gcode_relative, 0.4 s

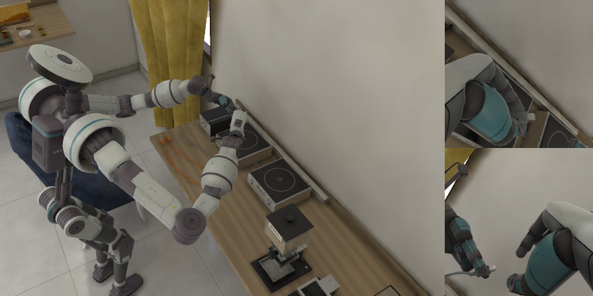R 731 -363 291, 69 42 -59, 58 17 80, 17, tips 20 31 153, 23 84 155, 9 54 86. L 776 -286 245, -13 -94 -31, -80 -8 59, 0, tips 17 -44 152, 24 -74 155, 9 -56 79. Base. Camera -425 -1346 1561, 52 49 -70, 69 -72 0

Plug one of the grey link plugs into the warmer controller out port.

T1 G91 G1 X-6.4 Y-20.3 Z-0.5 A-0.3 B-0.5 C-0.1 S16.2
T1 M100 (middle) 0.1 -0.3 3.9
T2 G91 G1 X-23.6 Y59.0 Z-42.5 A6.5 B-6.0 C13.1 S0.6
